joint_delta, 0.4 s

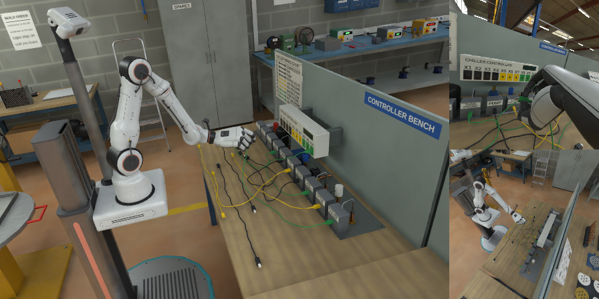R joints -28 16 139 67 -66 27, 632 146 195, 67 14 -73, 67 -53 51, 0, tips 23 53 154, 27 82 157, 9 64 89, -14 61 79, -31 60 72. Torso joints 546. Base. Camera 278 -1170 912, 15 87 -47, 97 -22 -11

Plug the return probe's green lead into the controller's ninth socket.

R490570382737405408500t504520489i502480488m500500500r500500500l501500500 B500500500
